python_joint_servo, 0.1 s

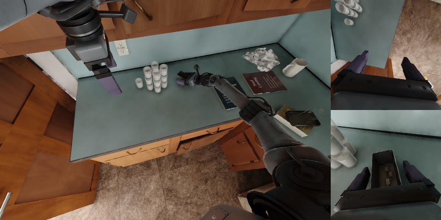R joints 37 47 -36 46 -26 14 -135, 698 -512 30, 84 24 -48, 27 -96 0, 94. L joints 145 -11 -128 65 -67 68 -122, 504 -51 473, 2 -4 -100, -96 27 -3, 94. Torso joints 764. Base. Camera 215 -36 729, 41 -27 -87, -55 -84 0
right.servo_j([0.639, 0.815, -0.629, 0.804, -0.456, 0.236, -2.364])
right.gripper.move(0.094)
left.servo_j([2.522, -0.197, -2.236, 1.142, -1.161, 1.180, -2.128])
left.gripper.move(0.094)
torso.move(0.764)
base.move(0.000, 0.000, 0.000)

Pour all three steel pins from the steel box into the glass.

right.gripper.move(0.054)
